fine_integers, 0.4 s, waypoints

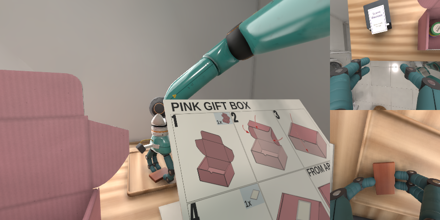R 458 -307 4, -1 0 -100, 100 -8 -1, 36, tips 0 -27 129, 12 26 130, -12 26 130. L 422 311 221, 28 6 -96, -49 -85 -20, 68, tips 0 43 145, 12 -42 147, -12 -43 147. Base. Head -43 5. Camera 175 -63 266, 73 -68 -9, -68 -73 0
45790,-30692,407,-23028,-21303,62,3600,0,-2725,12890,1151,2577,12994,-1151,2592,12995,42203,31075,22060,-28725,8042,-3789,6793,0,4292,14547,1151,-4159,14670,-1151,-4264,14664,0,0,0,-7512,951

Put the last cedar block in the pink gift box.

45602,-30610,2243,-23175,-21437,-209,2100,0,-2280,12732,1152,2186,12900,-1151,2209,12897,42232,31051,22042,-28726,8042,-3784,6817,0,4314,14547,1152,-4194,14671,-1152,-4229,14662,2,18,0,-7512,951
